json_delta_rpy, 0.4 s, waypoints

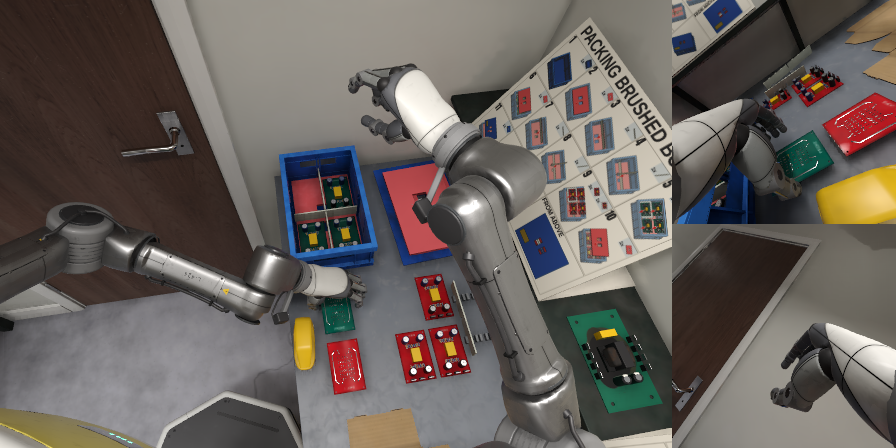R 620 -225 1328, 45 65 -61, 38 48 79, 20, tips 14 25 134, 16 76 135, 7 47 80, -11 44 72. L 467 -229 860, -3 -9 -100, -41 91 -8, 81, tips 11 -3 134, 25 -99 135, 7 -100 135, -12 -100 131. Base. Camera 187 -297 1766, 47 12 -88, 25 -97 0

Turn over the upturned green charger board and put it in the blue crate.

{"right": {"position": {"x": 0.0, "y": -0.1, "z": 0.0}, "grip": 0.19, "thumb": {"thumb_x": -0.5, "thumb_y": 0.0, "thumb_z": 0.0}, "index": {"index_x": -0.1, "index_y": -0.4, "index_z": -0.1}, "middle": {"middle_x": -0.1, "middle_y": 0.2, "middle_z": 0.3}, "ring": {"ring_x": 0.0, "ring_y": 0.0, "ring_z": 0.1}}, "left": {"position": {"x": 0.6, "y": 1.0, "z": -25.4}, "grip": 0.72, "thumb": {"thumb_x": 0.5, "thumb_y": -4.5, "thumb_z": 0.0}, "index": {"index_x": 0.0, "index_y": 4.5, "index_z": 0.0}, "middle": {"middle_x": 0.0, "middle_y": 4.0, "middle_z": 0.0}, "ring": {"ring_x": 0.0, "ring_y": 3.5, "ring_z": 0.0}}, "base": {"forward": -0.1, "left": -0.1, "turn_left": 0.0}}
